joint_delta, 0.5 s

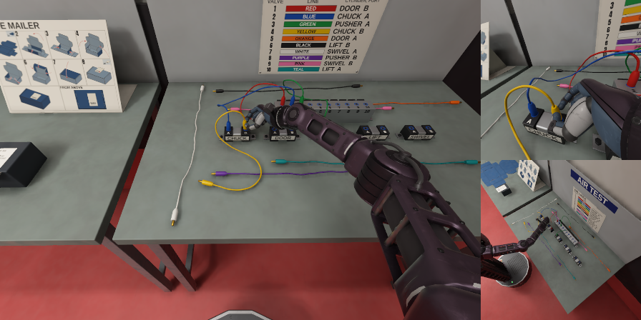R joints 68 22 -79 50 108 -25 20, 681 -20 54, 1 74 -67, 100 1 2, 4, tips 17 25 92, 16 46 92, 6 38 53, -8 36 47, -18 36 42. Torso joints 676. Base. Head 0 50. Camera 125 -3 533, 64 0 -76, 0 -100 0

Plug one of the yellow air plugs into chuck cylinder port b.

R517504476516480495549496t500523485i505478482m500500500r500500500l500500500 B500500500 E501500
